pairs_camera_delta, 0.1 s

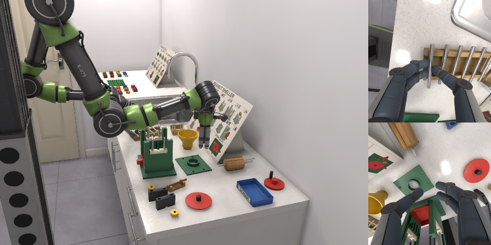R 79 80 1237, -3 92 39, -8 39 -92, 24, tips 0 -21 145, 12 20 147, -12 20 147. L -255 48 1577, 12 87 48, 84 -34 43, 4, tips 0 12 145, 12 -10 147, -12 -9 147. Base. Camera 709, 3 -92 -39

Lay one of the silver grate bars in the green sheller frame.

R: position x=+0 y=+0 z=+0 grip=+1 thumb thumb_x=+0 thumb_y=+1 thumb_z=+0 index index_x=+0 index_y=+0 index_z=+0 middle middle_x=+0 middle_y=-1 middle_z=+0 | L: position x=+4 y=-20 z=-14 rotation rx=-0.1 ry=+0.8 rz=+0.7 grip=-4 thumb thumb_x=+0 thumb_y=-5 thumb_z=-1 index index_x=+0 index_y=+3 index_z=-1 middle middle_x=+0 middle_y=+3 middle_z=-1 | base forward=+0 left=+0 turn_left=+0.0
